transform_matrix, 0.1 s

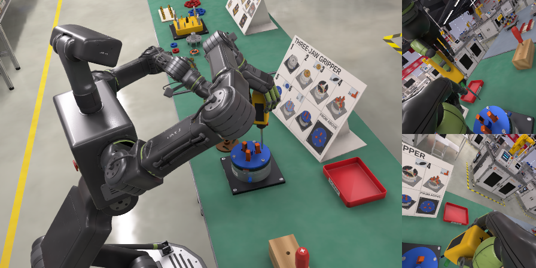R 467 -152 310, 0 1 -100, 78 -62 0, 36, tips 15 21 124, 21 72 126, 4 71 125, -12 64 122, -28 67 109. L 396 -63 224, 19 -29 -94, -51 79 -35, 64, tips 15 7 124, 15 -100 125, 6 -44 74, -10 -40 66, -22 -40 59. Base. Camera -37 -978 1003, 27 73 -63, 89 -44 -12
right matrix: 0.624 0.781 0.002 0.467 0.781 -0.624 0.005 -0.152 0.005 -0.002 -1.000 0.310; gripper: 0.036; thumb: 0.015 0.021 0.124; index: 0.021 0.072 0.126; middle: 0.004 0.071 0.125; ring: -0.012 0.064 0.122; little: -0.028 0.067 0.109
left matrix: -0.838 -0.510 0.195 0.396 -0.546 0.787 -0.288 -0.063 -0.006 -0.348 -0.937 0.224; gripper: 0.064; thumb: 0.015 0.007 0.124; index: 0.015 -0.100 0.125; middle: 0.006 -0.044 0.074; ring: -0.010 -0.040 0.066; little: -0.022 -0.040 0.059
base: 0.000 0.000 0.000

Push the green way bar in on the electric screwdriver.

right matrix: 0.624 0.782 0.002 0.467 0.782 -0.624 0.004 -0.152 0.004 -0.001 -1.000 0.311; gripper: 0.021; thumb: 0.019 0.061 0.109; index: 0.020 0.046 0.117; middle: 0.004 0.058 0.121; ring: -0.012 0.065 0.122
left matrix: -0.823 -0.530 0.203 0.406 -0.568 0.769 -0.295 -0.077 0.000 -0.358 -0.934 0.226; thumb: 0.015 0.008 0.124; index: 0.015 -0.102 0.125; little: -0.021 -0.040 0.059
